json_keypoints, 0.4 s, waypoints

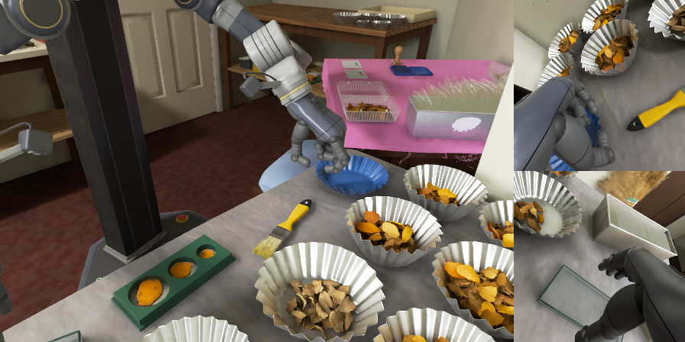R 440 -513 73, 0 1 -100, 90 -43 -1, 92, tips 15 -7 124, 21 101 126, 4 100 125, -12 101 122, -28 100 104. L 552 -18 65, 0 0 -100, -100 -3 0, 15, tips 18 -26 106, 17 -69 108, 6 -43 74, -10 -40 66, -21 -39 59. Base. Camera 787 -550 405, -49 71 -51, 83 56 -2
{"right": {"points": [440.0, -513.7, 192.8, 389.4, -488.3, 73.1, 490.3, -537.0, 72.5], "thumb": [14.9, -6.5, 124.2], "index": [21.1, 100.5, 125.7], "middle": [4.0, 100.5, 125.3], "ring": [-12.2, 101.3, 121.7], "little": [-28.1, 100.4, 104.4]}, "left": {"points": [552.5, -18.7, 185.3, 534.5, -18.9, 65.4, 569.7, -17.8, 65.3], "thumb": [17.5, -25.7, 106.5], "index": [17.0, -68.6, 107.8], "middle": [6.4, -43.2, 73.9], "ring": [-9.7, -40.2, 66.2], "little": [-21.3, -38.9, 59.4]}, "base": [0.0, 0.0, 0.000]}

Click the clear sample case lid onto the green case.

{"right": {"points": [436.4, -533.3, 185.7, 387.3, -505.6, 65.9, 484.9, -560.5, 65.5], "thumb": [15.1, -6.9, 124.3], "index": [21.1, 99.8, 125.6], "middle": [4.0, 100.9, 125.3], "ring": [-12.2, 100.9, 121.8], "little": [-27.4, 100.7, 104.8]}, "left": {"points": [552.5, -18.6, 185.0, 534.6, -18.9, 65.0, 569.6, -17.6, 64.9], "thumb": [17.5, -25.6, 106.5], "index": [17.4, -68.5, 107.4], "ring": [-9.7, -40.2, 66.3], "little": [-21.0, -38.9, 59.3]}}
